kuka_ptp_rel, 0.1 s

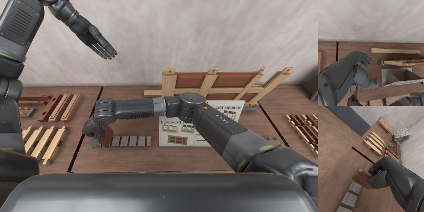R joints 64 -15 -88 87 58 -60 10, 242 286 170, 0 0 -100, -2 100 0, 4, tips 16 36 124, 21 56 126, 4 55 125, -12 53 121, -27 51 109. L joints 87 45 -56 80 97 -97 72, 509 200 438, -35 -67 -65, -78 -18 61, 50, tips 15 -14 125, 21 -79 126, 4 -79 126, -12 -80 122, -27 -82 109. Torso joints 390. Base. Head 0 55. Camera 64 2 673, 57 0 -82, 0 -100 0

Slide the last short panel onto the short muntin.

R: PTP_REL {A1 2.88, A2 -0.17, A3 0.07, A4 0.75, A5 2.11, A6 -0.01, A7 1.41}
R: GRIP(0.0)
L: PTP_REL {A1 0.06, A2 -0.02, A3 0.01, A4 -0.04, A5 0.01, A6 -0.05, A7 0.00}
L: GRIP(50.0)
